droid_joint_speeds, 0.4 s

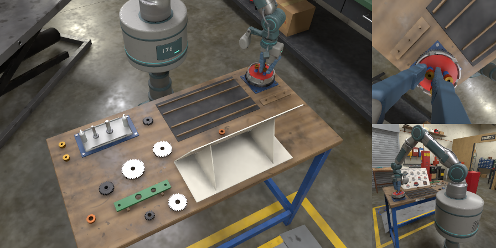R joints -26 46 93 -1 40 -90, 570 256 85, 1 0 -100, -90 -44 0, 18. Torso joints 274. Base. Camera 1384 -624 1084, -55 32 -77, 52 86 -1

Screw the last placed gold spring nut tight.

[-0.03, 0.03, -0.05, -0.01, 0.04, 2.13, 1.00, 0.000, 0.000, 0.000, 0.000]
